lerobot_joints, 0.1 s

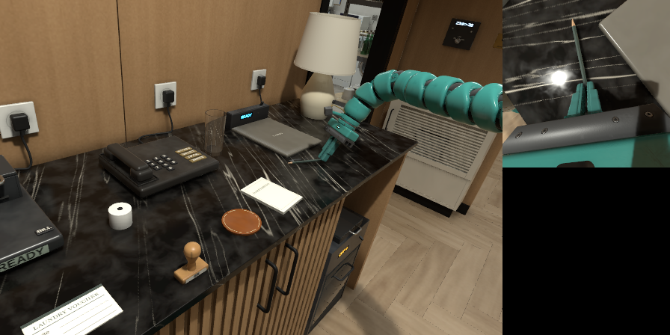R joints 61 26 -18 1 20 -29 87, 708 -434 22, 20 41 -89, 91 -42 1, 6. Torso joints 764. Camera 249 508 506, 55 -68 -48, -73 -67 12
{"j1.pos": 61.4, "j2.pos": 26.1, "j3.pos": -17.6, "j4.pos": 1.2, "j5.pos": 20.3, "j6.pos": -28.7, "j7.pos": 86.8, "grip.pos": 6, "t1.pos": 763.9}

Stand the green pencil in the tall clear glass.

{"j1.pos": 65.2, "j2.pos": 26.6, "j3.pos": -20.8, "j4.pos": 2.0, "j5.pos": 19.9, "j6.pos": -29.5, "j7.pos": 86.5, "grip.pos": 0, "t1.pos": 764.0}
